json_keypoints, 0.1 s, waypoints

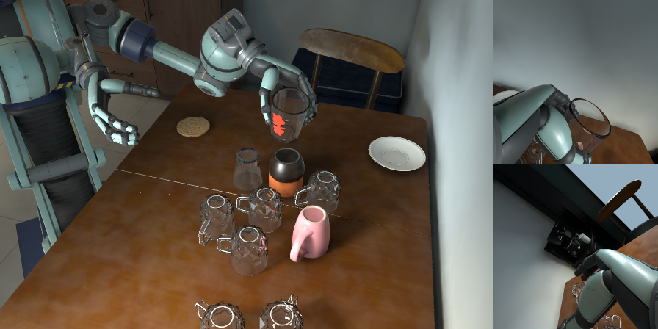R 576 187 306, 69 72 -13, 68 -69 -24, 85, tips 15 -3 124, 21 96 126, 4 96 125, -13 97 122. L 692 437 281, 72 -30 -63, -36 -93 3, 58, tips 14 -7 124, 21 -79 125, 4 -80 125, -12 -78 122. Camera 1248 49 731, -68 36 -65, 47 88 -1
{"right": {"points": [493.7, 101.0, 321.7, 540.3, 223.3, 318.7, 611.6, 150.9, 294.1], "thumb": [15.3, -3.3, 124.4], "index": [21.1, 96.0, 125.6], "middle": [4.0, 96.4, 125.2], "ring": [-12.6, 97.0, 121.9]}, "left": {"points": [605.6, 473.3, 356.9, 677.6, 401.1, 282.8, 705.6, 473.4, 280.1], "thumb": [14.4, -7.3, 124.0], "index": [21.2, -79.5, 125.3], "middle": [4.4, -80.2, 125.5], "ring": [-12.4, -78.2, 121.6]}}

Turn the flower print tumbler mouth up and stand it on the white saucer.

{"right": {"points": [493.1, 100.2, 322.3, 539.6, 222.6, 319.4, 611.0, 150.1, 294.8], "thumb": [15.3, -2.3, 124.5], "index": [21.1, 95.6, 125.6], "middle": [4.0, 96.6, 125.2], "ring": [-12.6, 97.2, 121.9]}, "left": {"points": [595.8, 602.9, 312.6, 685.3, 554.3, 241.8, 696.3, 616.0, 241.1], "thumb": [16.3, -33.3, 121.1], "index": [20.9, -65.7, 123.2], "middle": [4.8, -69.4, 123.4], "ring": [-11.9, -74.2, 120.7]}}
